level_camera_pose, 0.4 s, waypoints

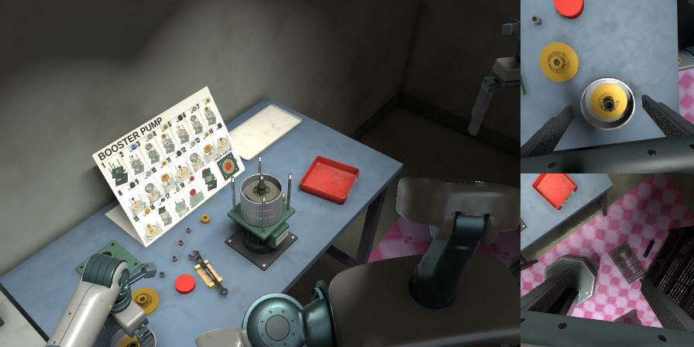R 547 669 854, 0 100 1, 99 0 14, 128. L -295 1030 528, 0 100 1, 76 0 -65, 128. Base. Camera 1088, 0 69 72, 100 0 0
R637667463500600501599500514128 L426758382500600501576500435128 B500500500

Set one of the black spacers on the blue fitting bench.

R637667463500600500599500514128 L441736398500600501576500435113
